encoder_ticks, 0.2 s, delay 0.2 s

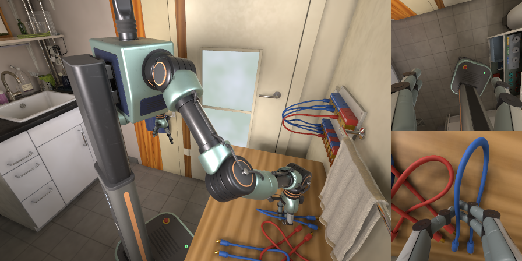R joints -15 51 82 52 -68 -51, 338 -550 811, 3 -2 -100, 70 71 0, 0, tips 0 -8 145, 12 9 146, -12 9 147. L joints -26 5 121 5 -95 107, 273 254 838, 0 0 -100, 25 -97 0, 126, tips 0 75 145, 12 -74 147, -12 -74 147. Torso joints 825. Base. Camera -244 -714 1523, 55 67 -51, 77 -64 -2
1874,2628,2983,2635,1272,1463,0,0,-8,145,12,9,146,-12,9,147,1748,2110,3429,2103,971,3268,126,0,75,145,12,-74,147,-12,-74,147,825,0,0,2048

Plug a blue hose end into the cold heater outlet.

1835,2611,3068,2595,1256,1533,0,0,-8,145,12,8,146,-12,9,146,1748,2110,3429,2103,971,3268,126,0,75,145,12,-74,147,-12,-74,147,825,0,0,2048
